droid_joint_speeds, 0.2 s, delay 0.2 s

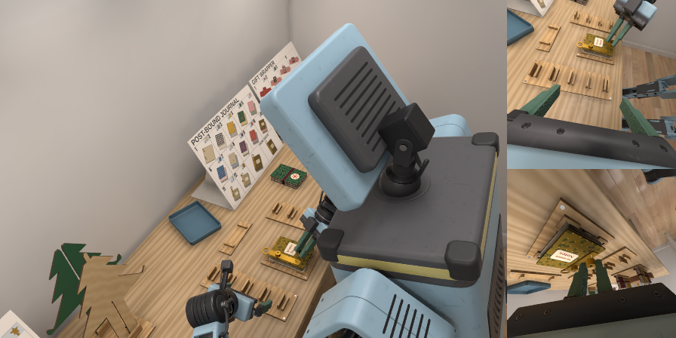R joints 77 63 -102 139 26 -43 -139, 321 -134 67, 35 53 -77, -83 56 2, 16. L joints 46 46 -41 124 -98 71 -36, 367 106 133, 0 -70 -71, -100 0 1, 110. Torso joints 472. Base. Camera 3 605 1056, 41 -66 -64, -88 -47 -7

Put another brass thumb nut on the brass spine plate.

[0.00, -0.23, 0.05, -0.10, 0.02, -0.11, 0.08, 1.00, 0.00, 0.00, 0.00, 0.01, 0.00, 0.00, 0.01, 0.00, 0.000, 0.000, 0.000, 0.00]
